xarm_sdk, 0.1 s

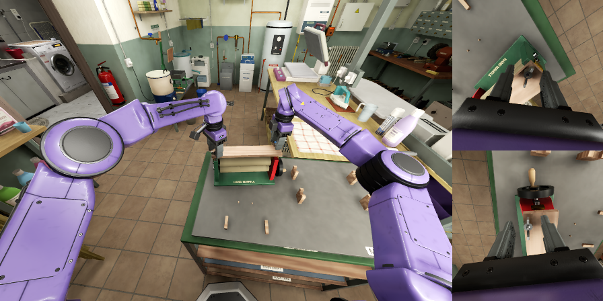R 626 -259 1061, 0 0 -100, -100 -9 0, 45. L 589 11 1063, 0 0 -100, 83 55 0, 46. Base. Camera 132 -6 1500, 72 -4 -69, -6 -100 0
right.set_servo_cartesian([625.7, -258.8, 1061.5, 179.8, -0.1, -85.0])
right.set_gripper_position(411)
left.set_servo_cartesian([588.7, 11.1, 1063.1, 180.0, 0.1, 123.5])
left.set_gripper_position(412)
base.move(0.0, 0.0, 0.0)

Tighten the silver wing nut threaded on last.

right.set_servo_cartesian([625.3, -258.7, 1061.8, 179.8, -0.1, -48.5])
left.set_servo_cartesian([588.6, 11.2, 1062.8, 180.0, 0.0, 160.0])
